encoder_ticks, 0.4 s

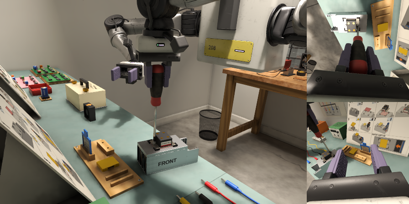R joints 86 56 -122 135 -42 -53 116, 462 -138 200, 82 57 -5, 57 -82 0, 52. L joints 110 29 -111 103 105 -76 133, 507 108 240, 0 0 -100, 91 -42 0, 29. Torso joints 368. Camera 826 508 368, -58 -74 -34, -80 60 3
3029,2685,662,3588,1573,1449,3368,52,3303,2382,785,3220,3247,1182,3566,29,368

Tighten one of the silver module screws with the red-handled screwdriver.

3029,2685,661,3589,1573,1449,3368,52,3297,2382,783,3222,3240,1187,3571,0,368
